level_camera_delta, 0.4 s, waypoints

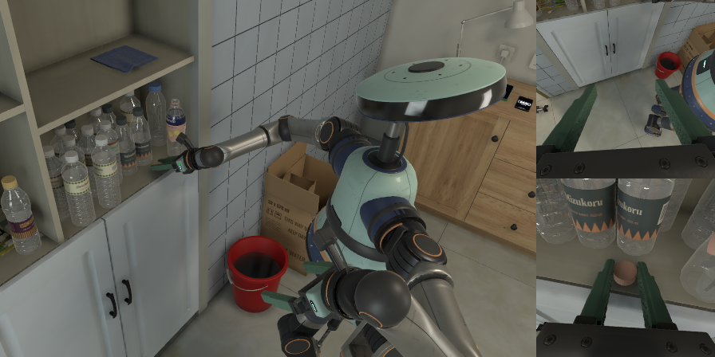R -279 963 1283, -80 47 37, 42 1 91, 30. L 90 615 524, -41 66 64, 76 -14 63, 80. Camera 988, 5 61 79, 100 -9 0

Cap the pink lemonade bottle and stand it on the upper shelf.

R551360533510533512471 L500500500
